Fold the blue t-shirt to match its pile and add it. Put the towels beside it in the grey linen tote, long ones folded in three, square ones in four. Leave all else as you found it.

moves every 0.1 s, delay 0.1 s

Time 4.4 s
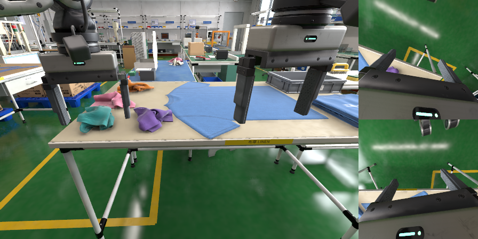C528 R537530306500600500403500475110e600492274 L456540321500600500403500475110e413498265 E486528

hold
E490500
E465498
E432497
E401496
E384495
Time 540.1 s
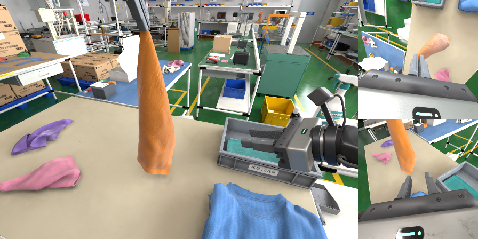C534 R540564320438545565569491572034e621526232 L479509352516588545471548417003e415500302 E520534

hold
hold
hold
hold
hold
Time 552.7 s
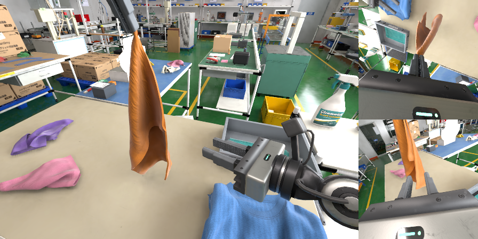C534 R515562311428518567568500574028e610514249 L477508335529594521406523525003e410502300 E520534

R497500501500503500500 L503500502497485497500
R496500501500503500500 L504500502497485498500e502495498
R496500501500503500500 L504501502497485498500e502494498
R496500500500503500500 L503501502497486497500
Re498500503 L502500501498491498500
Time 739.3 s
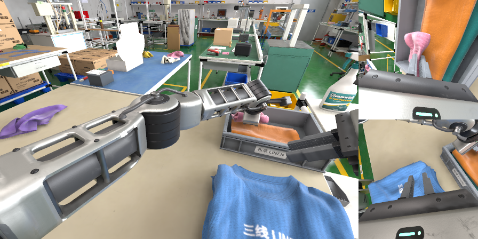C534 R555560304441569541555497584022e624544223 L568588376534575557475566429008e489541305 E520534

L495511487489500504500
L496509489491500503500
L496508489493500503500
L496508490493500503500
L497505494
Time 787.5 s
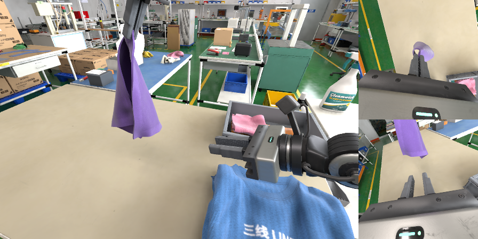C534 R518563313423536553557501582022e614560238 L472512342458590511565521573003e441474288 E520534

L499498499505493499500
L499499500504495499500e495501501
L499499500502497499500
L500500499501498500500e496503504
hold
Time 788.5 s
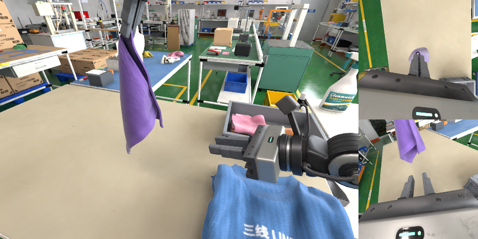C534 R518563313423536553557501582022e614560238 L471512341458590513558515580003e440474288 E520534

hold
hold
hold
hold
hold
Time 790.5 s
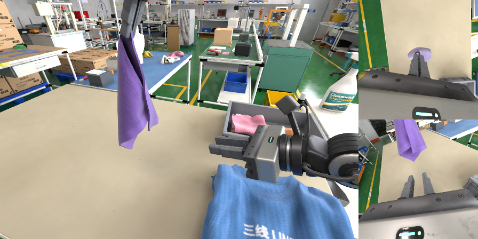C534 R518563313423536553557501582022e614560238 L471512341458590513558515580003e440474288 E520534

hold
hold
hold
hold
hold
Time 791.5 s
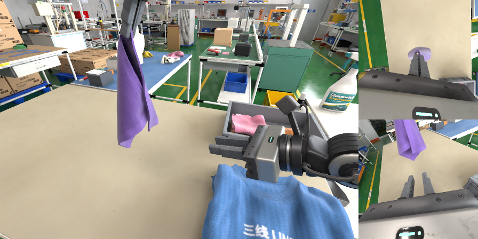C534 R518563313423536553557501582022e614560238 L471512341458590513558515580003e440474288 E520534

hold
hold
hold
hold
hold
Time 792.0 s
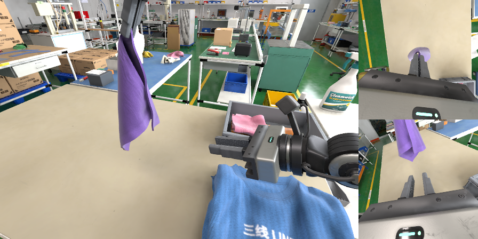C534 R518563313423536553557501582022e614560238 L471512341458590513558515580003e440474288 E520534

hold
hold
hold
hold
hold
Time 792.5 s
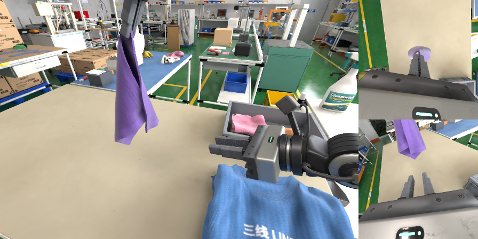C534 R518563313423536553557501582022e614560238 L471512341458590513558515580003e440474288 E520534

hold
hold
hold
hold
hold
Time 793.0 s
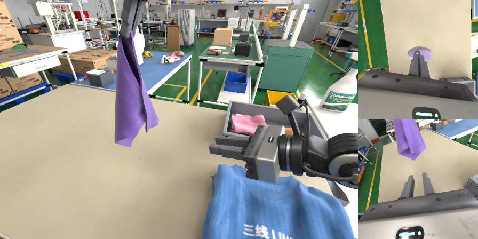C534 R518563313423536553557501582022e614560238 L471512341458590513558515580003e440474288 E520534

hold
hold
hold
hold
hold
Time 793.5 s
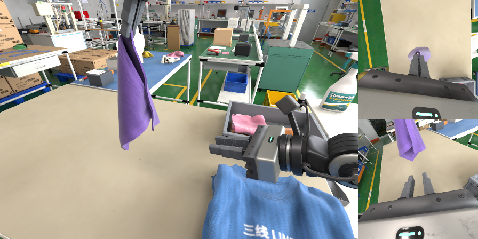C534 R518563313423536553557501582022e614560238 L471512341458590513558515580003e440474288 E520534

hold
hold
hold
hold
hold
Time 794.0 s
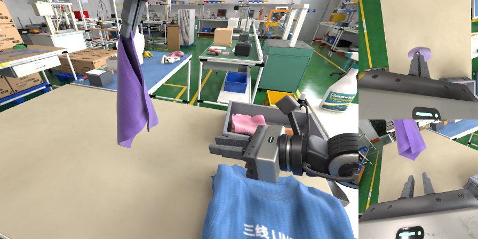C534 R518563313423536553557501582022e614560238 L471512341458590513558515580003e440474288 E520534

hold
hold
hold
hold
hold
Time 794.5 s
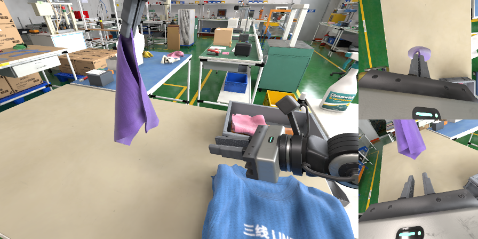C534 R518563313423536553557501582022e614560238 L471512341458590513558515580003e440474288 E520534

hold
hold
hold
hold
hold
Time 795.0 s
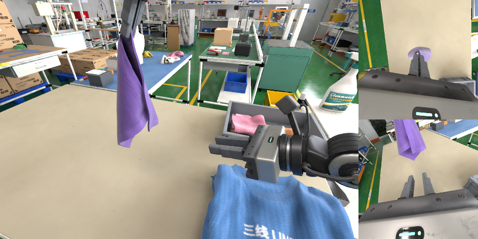C534 R518563313423536553557501582022e614560238 L471512341458590513558515580003e440474288 E520534

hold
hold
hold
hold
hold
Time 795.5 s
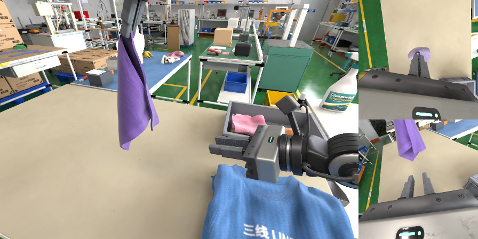C534 R518563313423536553557501582022e614560238 L471512341458590513558515580003e440474288 E520534

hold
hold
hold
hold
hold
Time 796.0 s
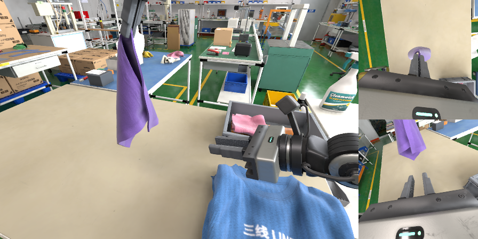C534 R518563313423536553557501582022e614560238 L471512341458590513558515580003e440474288 E520534

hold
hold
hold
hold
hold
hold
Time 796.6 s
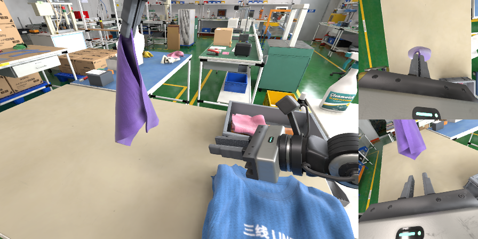C534 R518563313423536553557501582022e614560238 L471512341458590513558515580003e440474288 E520534

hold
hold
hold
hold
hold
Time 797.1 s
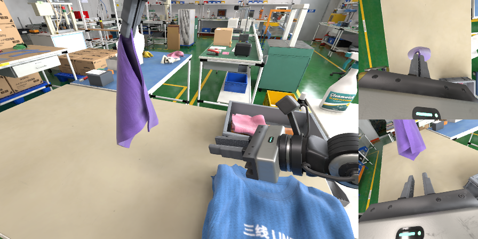C534 R518563313423536553557501582022e614560238 L471512341458590513558515580003e440474288 E520534

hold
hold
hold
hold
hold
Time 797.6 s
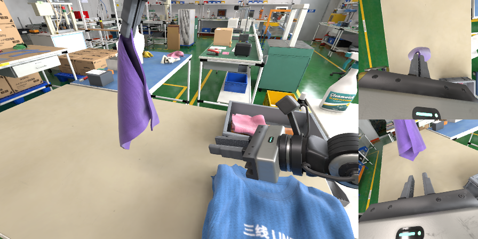C534 R518563313423536553557501582022e614560238 L471512341458590513558515580003e440474288 E520534

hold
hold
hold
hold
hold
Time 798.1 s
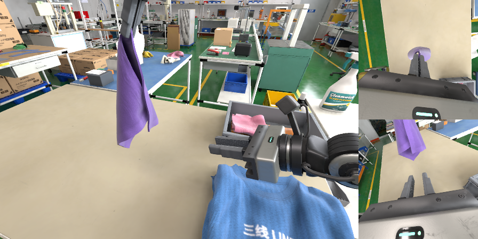C534 R518563313423536553557501582022e614560238 L471512341458590513558515580003e440474288 E520534

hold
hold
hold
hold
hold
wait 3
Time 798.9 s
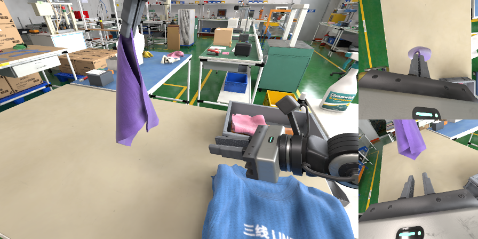C534 R518563313423536553557501582022e614560238 L471512341458590513558515580003e440474288 E520534

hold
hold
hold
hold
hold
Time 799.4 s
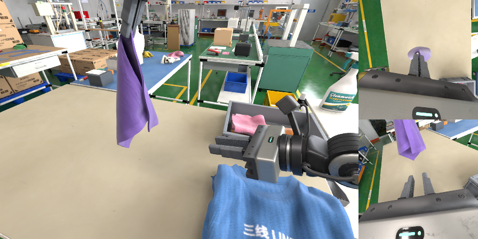C534 R518563313423536553557501582022e614560238 L471512341458590513558515580003e440474288 E520534

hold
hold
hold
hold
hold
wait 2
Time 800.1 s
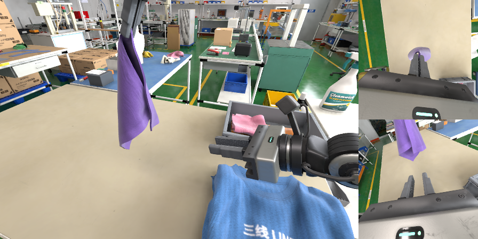C534 R518563313423536553557501582022e614560238 L471512341458590513558515580003e440474288 E520534

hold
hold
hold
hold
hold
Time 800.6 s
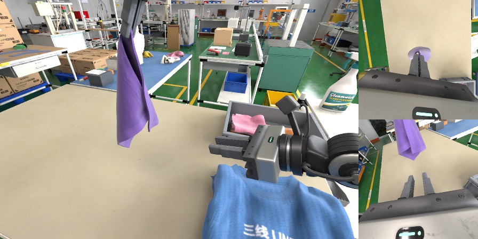C534 R518563313423536553557501582022e614560238 L471512341458590513558515580003e440474288 E520534

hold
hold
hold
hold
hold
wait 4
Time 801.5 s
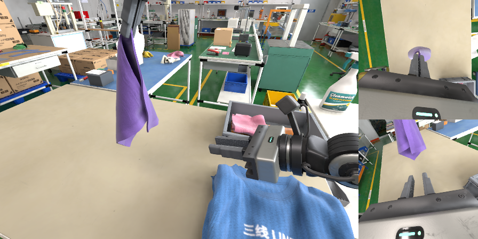C534 R518563313423536553557501582022e614560238 L471512341458590513558515580003e440474288 E520534

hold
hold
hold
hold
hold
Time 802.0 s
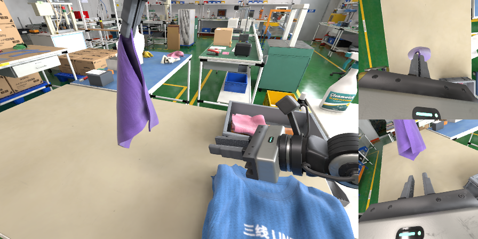C534 R518563313423536553557501582022e614560238 L471512341458590513558515580003e440474288 E520534

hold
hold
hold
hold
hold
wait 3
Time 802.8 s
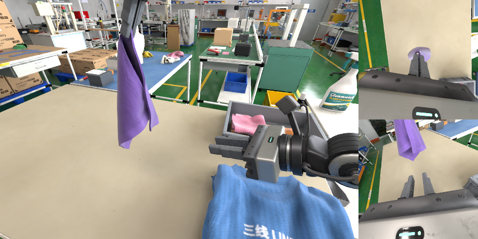C534 R518563313423536553557501582022e614560238 L471512341458590513558515580003e440474288 E520534

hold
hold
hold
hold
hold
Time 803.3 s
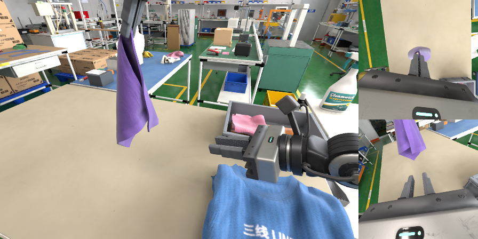C534 R518563313423536553557501582022e614560238 L471512341458590513558515580003e440474288 E520534

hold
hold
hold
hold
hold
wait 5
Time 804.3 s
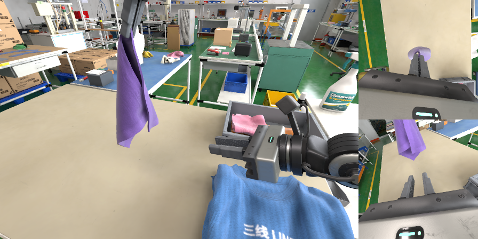C534 R518563313423536553557501582022e614560238 L471512341458590513558515580003e440474288 E520534

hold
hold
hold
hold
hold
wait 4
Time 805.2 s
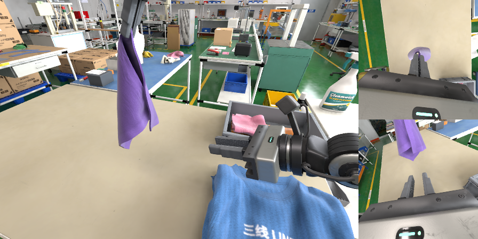C534 R518563313423536553557501582022e614560238 L471512341458590513558515580003e440474288 E520534

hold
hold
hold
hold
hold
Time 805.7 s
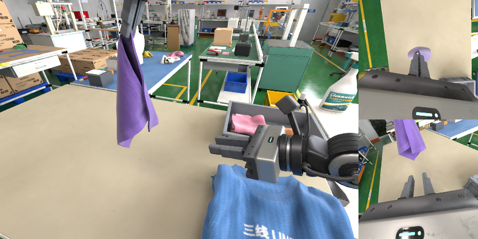C534 R518563313423536553557501582022e614560238 L471512341458590513558515580003e440474288 E520534

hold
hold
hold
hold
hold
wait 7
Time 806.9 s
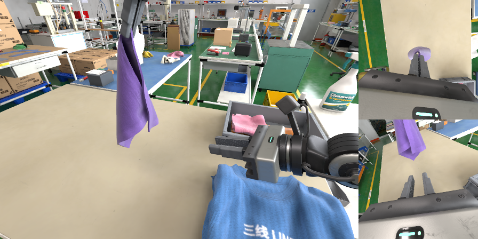C534 R518563313423536553557501582022e614560238 L471512341458590513558515580003e440474288 E520534

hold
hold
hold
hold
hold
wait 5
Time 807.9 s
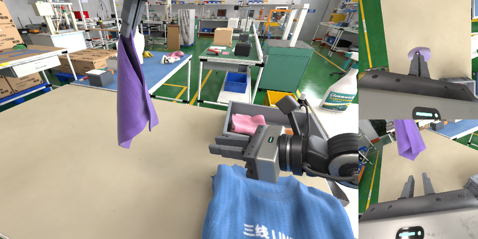C534 R518563313423536553557501582022e614560238 L471512341458590513558515580003e440474288 E520534

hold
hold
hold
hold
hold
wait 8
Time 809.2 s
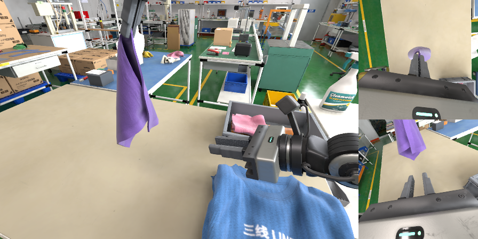C534 R518563313423536553557501582022e614560238 L471512341458590513558515580003e440474288 E520534

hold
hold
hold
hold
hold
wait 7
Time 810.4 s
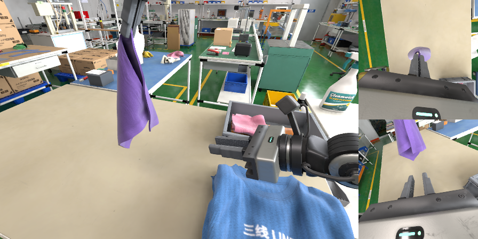C534 R518563313423536553557501582022e614560238 L471512341458590513558515580003e440474288 E520534

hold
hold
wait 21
L500500500501499500500
L500500500501498499500
L500499500501497499500
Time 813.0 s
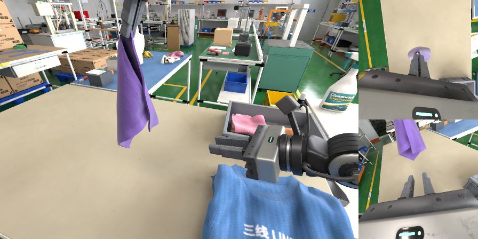C534 R518563313423536553557501582022e614560238 L471512341458590513557515581003e440474288 E520534

L500499500501497500500
L500500499502496500500
L500500499502495500500
L500499499502495499500
L501499500503494499500
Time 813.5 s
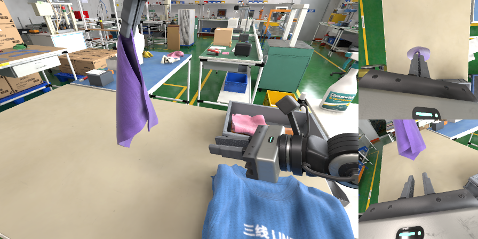C534 R518563313423536553557501582022e614560238 L471511341458590513552512585003e440474288 E520534

L501500500504493499500
L501500499504492500500
L500499499503492500500
L500498499504491499500
L500499499505490499500
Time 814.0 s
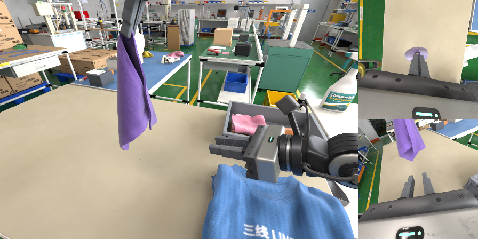C534 R518563313423536553557501582022e614560238 L471511341457590513540506591003e441473287 E520534

L501499499505490499500
L501499499505489499500
L501499499505488499500e501501501
L501499499505488499500
L500499499505489499500e499502502
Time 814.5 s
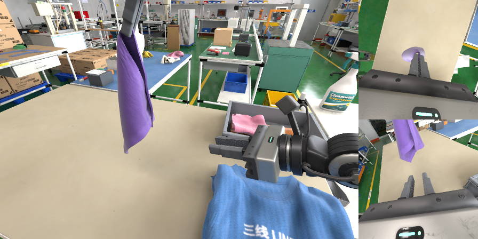C534 R518563313423536553557501582022e614560238 L472511340456589513521497598003e442473287 E520534

L500499499505490499500
L500499499504491499500
L501499499504492499500
L501499499504492499500
L500499499503493499500
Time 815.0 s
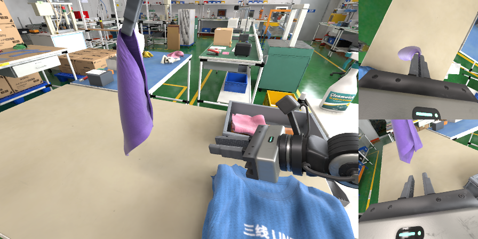C534 R518563313423536553557501582022e614560238 L472510340456589512504488599003e442472286 E520534

L500499500503494500500
L500500500503494500500
L501500499502495500500
L501500499502496499500
L500499500502497499500
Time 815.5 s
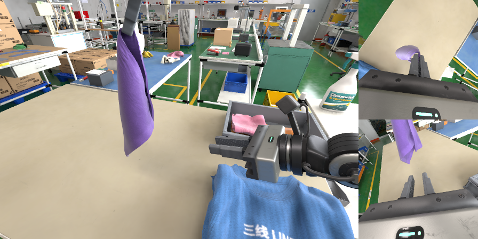C534 R518563313423536553557501582022e614560238 L472510339455589512494484598003e443472286 E520534

L499499500501497500500
L500500500501498500500
hold
L500500500500499500500
hold
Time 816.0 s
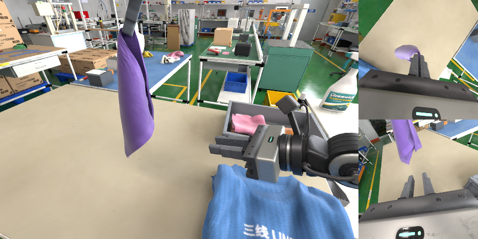C534 R518563313423536553557501582022e614560238 L472510339455589512491482598003e443472286 E520534

hold
hold
hold
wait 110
R488501507503503502500
R477501515505505505500
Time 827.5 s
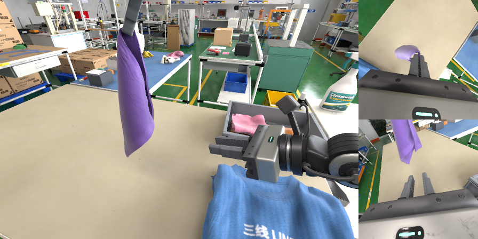C534 R517563315424534555558500581022e612561240 L472510339455589512490482598003e443472286 E520534

R471501518505506506500
R472501518504506506500
R472501517504507506500
R473501518505507506503
R473501518505506506500
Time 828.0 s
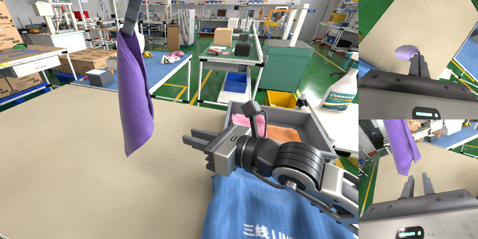C534 R502564324427521565567500574022e596576248 L472510339455589511490482598003e443472286 E520534

R473501517505506505500
R474502516503504503500
R476503515e474506512
R477503515e479500514
R479503514e480500512
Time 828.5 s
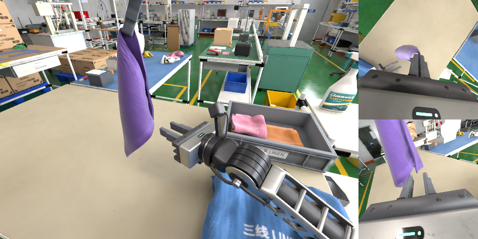C534 R488565333430515570571500571025e580583254 L472510339455589511490482598003e443472286 E520534

R487502508e487500507
R496501503e496500502
hold
hold
hold
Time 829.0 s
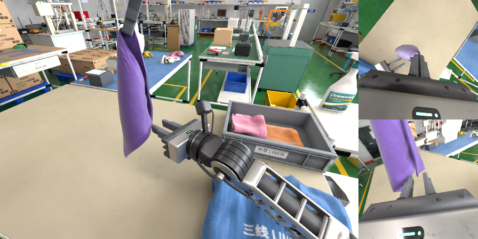C534 R485566335430515570571500571025e577583255 L472510339455589511490482598003e443472286 E520534

hold
hold
hold
hold
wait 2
Re507492504
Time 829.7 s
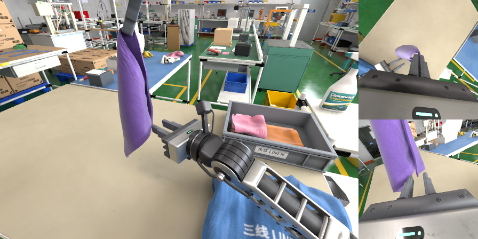C534 R485566335430515570571500571025e577583255 L472510339455589511490482598003e443472286 E520534

Re513484508
Re515480510
Re514479510
Re513478510
Re509484507
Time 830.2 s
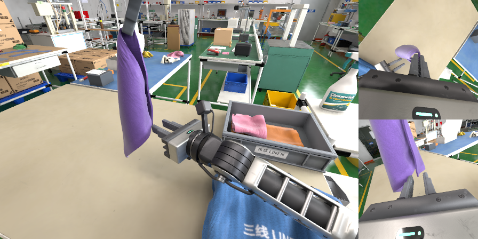C534 R485566335430515570571500571025e583573260 L472510339455589511490482598003e443472286 E520534

hold
hold
hold
R494503507498501498500
R488506514497501496500e484496511
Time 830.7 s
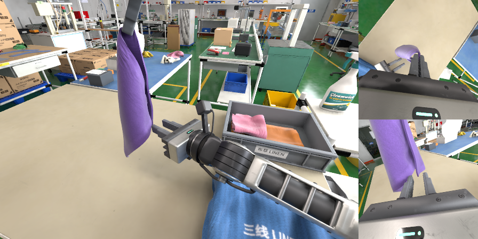C534 R484566336431516570571500570025e583571262 L472510339455589512490482598003e443472286 E520534

R482506519496500496500e478493515
R481504519497500497500e479489516
R487501512498500498500e486491511
R496500504
hold
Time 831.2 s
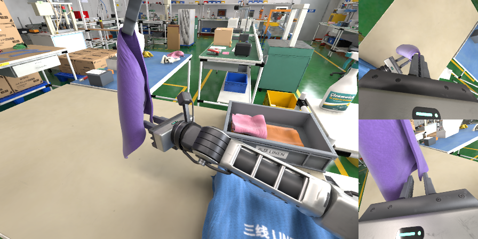C535 R477568343432523569571500570025e575567268 L472510339455589511490482598003e443472286 E520534

hold
hold
hold
hold
hold
hold
